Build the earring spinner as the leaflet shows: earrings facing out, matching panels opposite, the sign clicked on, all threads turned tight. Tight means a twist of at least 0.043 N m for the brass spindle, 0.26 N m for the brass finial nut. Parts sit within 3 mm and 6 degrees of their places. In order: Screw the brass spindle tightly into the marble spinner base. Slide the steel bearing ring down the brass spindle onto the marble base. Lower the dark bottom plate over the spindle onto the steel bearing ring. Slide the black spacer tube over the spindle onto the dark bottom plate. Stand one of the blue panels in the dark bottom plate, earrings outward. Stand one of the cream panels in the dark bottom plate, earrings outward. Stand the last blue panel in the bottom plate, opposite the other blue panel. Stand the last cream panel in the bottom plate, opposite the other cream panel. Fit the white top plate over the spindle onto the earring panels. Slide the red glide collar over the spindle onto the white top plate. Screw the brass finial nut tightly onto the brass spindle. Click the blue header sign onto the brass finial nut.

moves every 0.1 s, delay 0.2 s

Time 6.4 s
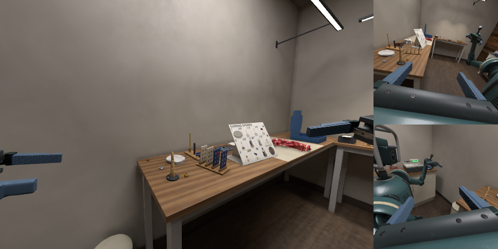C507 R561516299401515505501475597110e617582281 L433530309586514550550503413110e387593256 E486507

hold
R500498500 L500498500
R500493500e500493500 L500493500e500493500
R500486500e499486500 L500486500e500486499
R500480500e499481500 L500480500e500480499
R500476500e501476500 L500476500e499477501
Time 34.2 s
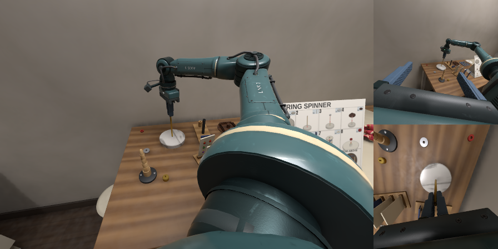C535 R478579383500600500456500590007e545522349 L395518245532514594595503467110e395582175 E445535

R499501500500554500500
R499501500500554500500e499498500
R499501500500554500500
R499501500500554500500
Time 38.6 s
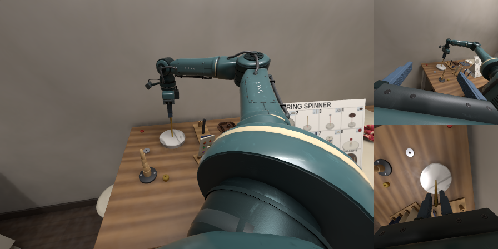C535 R478580383500600500479500598019e545522349 L395518245532514594594503467110e395582175 E445535

R500500500500445499500
R500501501500446499500
R500500500500446500500
R500500500499446500500
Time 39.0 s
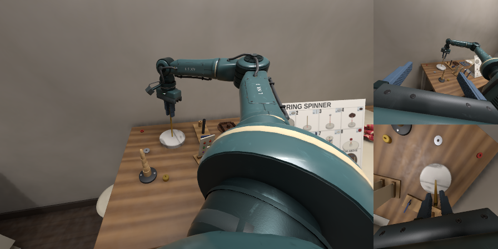C535 R478580383500600500414500551019e546524350 L395518245532514594595503467110e395582175 E445535

R500500500499446500500e500504501
R500500500500446500500
R501500500500445500500
R500500500500458500500
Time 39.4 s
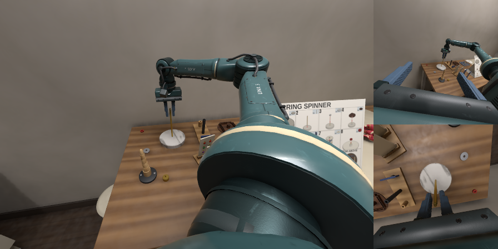C535 R478580383500600500404500473019e545525350 L395518245532514594595503467110e395582175 E445535

R500500500500480500500
hold
hold
R500500500500500500493
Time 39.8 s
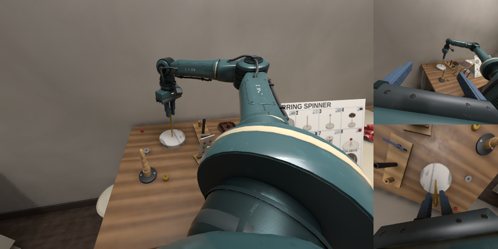C535 R478580383500600500435500424019e546525350 L395518245532514594595503467110e395582175 E445535

hold
R499500500500500500494
hold
R500500500500500500497
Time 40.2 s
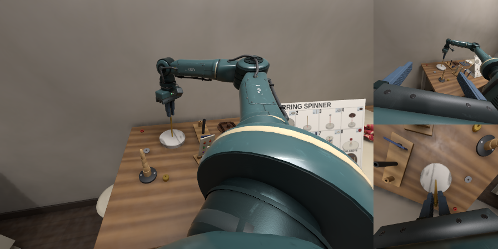C535 R478580383500600500436500423012e546525350 L395518245532514594595503467110e395582175 E445535

hold
R500500500500504500500
R500500500500523500500e499502501
R500500500500543500500
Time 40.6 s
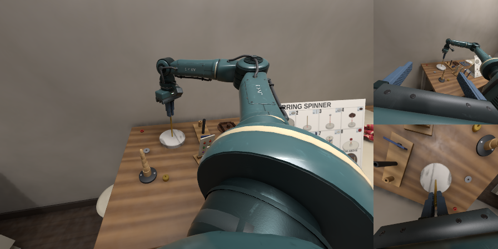C535 R478580383500600500435500424007e546525350 L395518245532514594595503467110e395582175 E445535

R500500500500552500500
R500500500500554500500
R500500500500555500500e499499500
R500500500500554500500
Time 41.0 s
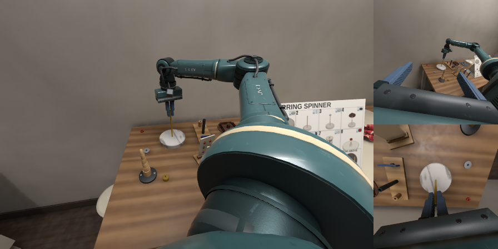C535 R478580383500600500406500467007e546525350 L395518245532514594595503467110e395582175 E445535

R500500500500554500500
R500500500500554500500
R500500500500554500500e500499500
R499500500500555500500
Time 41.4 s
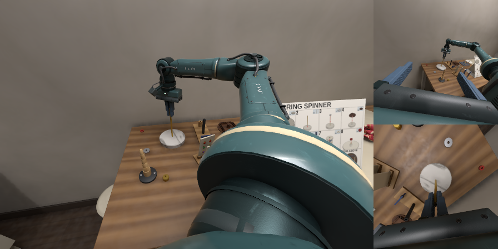C535 R478580383500600500412500547007e545523350 L395518245532514594595503467110e395581175 E445535

R499500500500555500500
R499500500500554500500
R500500500500554500500e500499500
R500500500500554500500
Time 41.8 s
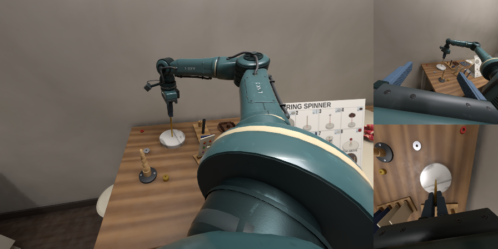C535 R478580384500600500484500599007e545522349 L395519245532514594595503467110e395582175 E445535

R499500500500554500500
R499500500500554500500
R499500500500554500500e499498499
R500500500500554500500
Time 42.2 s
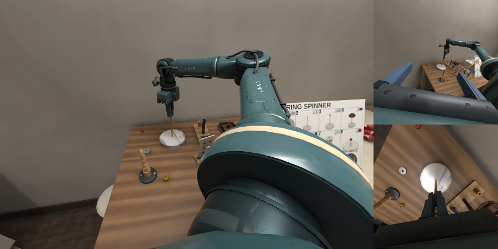C535 R478580383500600500553500585007e545521349 L395519245532514594595503467110e395582175 E445535

R500501500500554500500
R499501500500554500500e499498500
R500501500500555500500
R500501500500555500500
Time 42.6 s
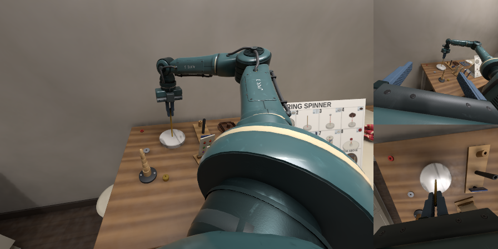C535 R478580383500600500598501520007e545519349 L395518245532514594594503467110e395581175 E445535

R499501500500554499500
R500501500500554500500e498496499
R500501500500554500500
R500501500500554500500
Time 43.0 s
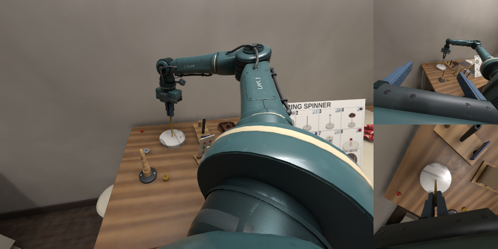C535 R478580384500600500581500441007e544517348 L395519245532514594595503467110e395582175 E445535

R500501500500554500500e498495499
R500501500500550500500
R500501500500532500500
hold
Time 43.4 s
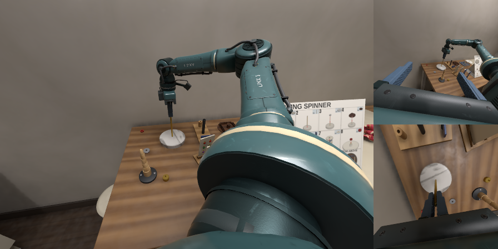C535 R478580384500600500513500401007e543515348 L395519245532514594595503467110e395582175 E445535

hold
hold
R500501500500500500512
hold
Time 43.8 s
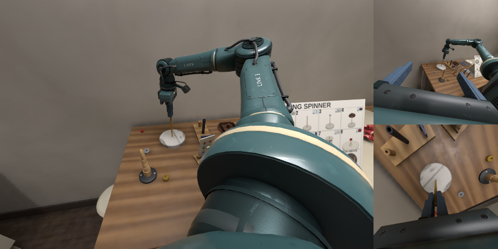C535 R478580384500600500484500401007e543514347 L395519245532514594595503467110e395582175 E445535

hold
hold
R500499500500487500500
R500499500500466500500
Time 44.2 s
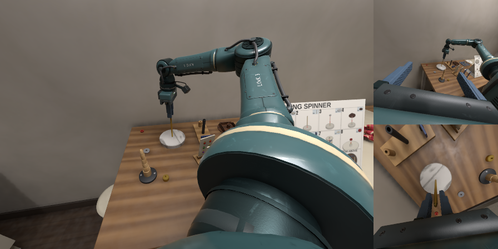C535 R478580383500600500484500401019e543514347 L395519245532514594595503467110e395582175 E445535

R500500500500451500500e501508503
R500500500500446500500
R500500500500446500500
R500500500500446500500
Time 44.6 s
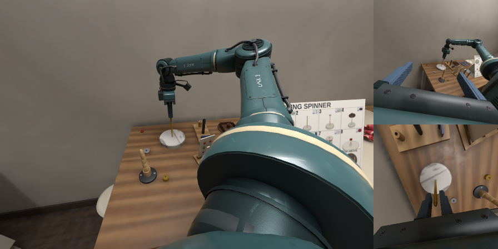C535 R478580383500600500528500404019e544516348 L395519245532514594595503467110e395582175 E445535

R500500500500446500500e501508503
R500500500500446500500
R500500500500446500500
R500500500500445500500
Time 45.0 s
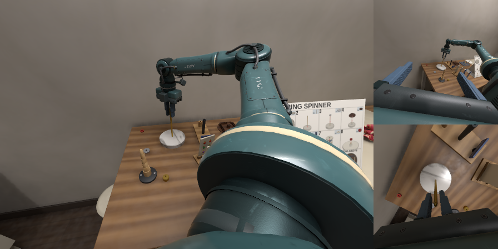C535 R478580383500600500589500455019e544518348 L395518245532514594595503467110e395582175 E445535

R500500500500446500500
R500500500500446500500e501506502
R500500500500446500500
R500501500500446500500
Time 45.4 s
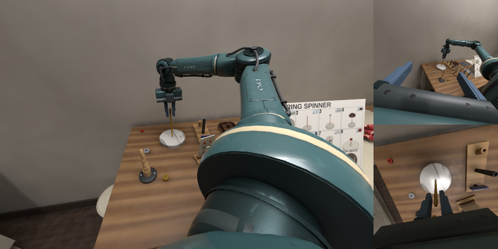C535 R478580383500600500594500534019e545519349 L395518245532514594595503467110e395582175 E445535

R499500500500446500500
R500500500500446500500e501505501
R500500500500445500500
R500500500500445500500
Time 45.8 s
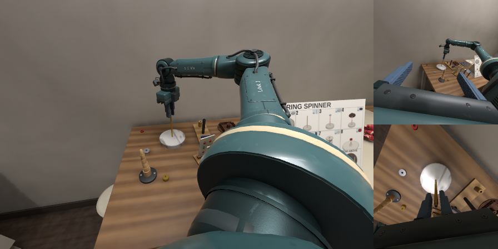C535 R478580383500600500539500592019e545521349 L395519245532514594595503467110e395582175 E445535

R500499500500446500500
R500500500500446499500e500505502
R500500500500446499500
R500501500499446500500
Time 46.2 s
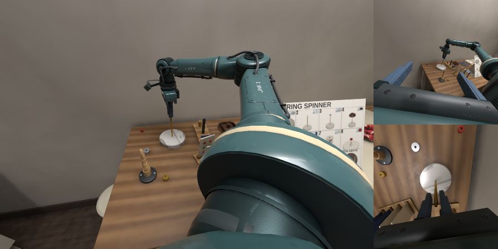C535 R478580383499600500459500591019e545522349 L395518245532514594594503467110e395581175 E445535

R500500500499446500500
R500500500500446500500
R500500500500446500500e501505501
R501500500500446500500
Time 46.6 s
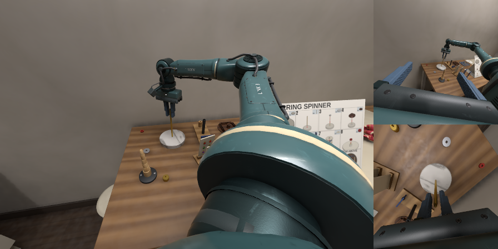C535 R478580383500600500405500533019e545524350 L395519245532514594595503467110e395582175 E445535

R501500501500446500500
R500500500500445500500
R499500500500458499500
R499500500500480499500
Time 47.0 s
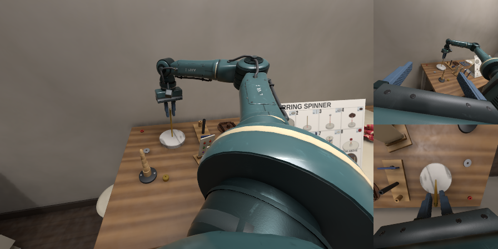C535 R478580383499600500412500453019e546525350 L395519245532514594594503467110e395582175 E445535

R500500500500495500500
hold
hold
R500500500500500500493
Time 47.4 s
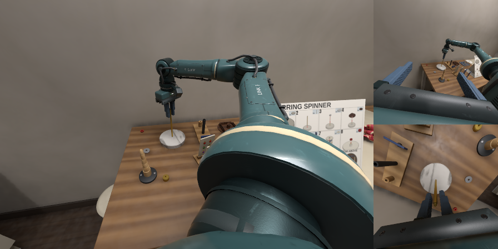C535 R478580383500600500436500423019e546525350 L395519245532514594595503467110e395582175 E445535

hold
hold
R500500500500500500496
hold
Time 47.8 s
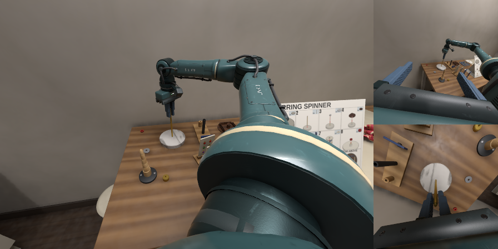C535 R478580383500600500436500423012e546525350 L395519245532514594595503467110e395582175 E445535

R500500500500500500497
hold
hold
R500500500500512500500e500503501
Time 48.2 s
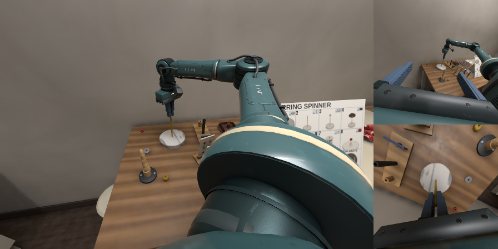C535 R478580383500600500436500423007e546525350 L395519245532514594595503467110e395582175 E445535

R500500500500534500500
R500500500500549500500e497493499
R500500500500554500500
R500500500500554500500
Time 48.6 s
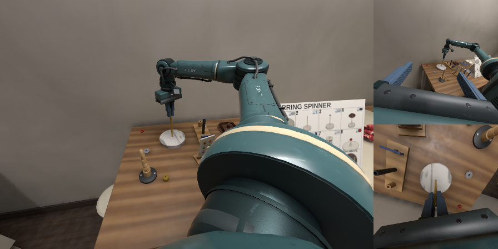C535 R478580383500600500420500440007e546526350 L395519245532514594595503467110e395582175 E445535

R500500500500554500500
R500500500500554500500
R500500500500554500500e499498500
R500500500500554500500
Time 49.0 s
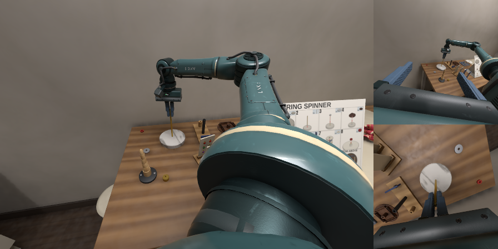C535 R478580384500600500402500517007e545522349 L395518245532514594594503467110e395582175 E445535

R500500500500554500500
R499500499500554500500
R499500500500555500500e499497499
R500500500500555500500
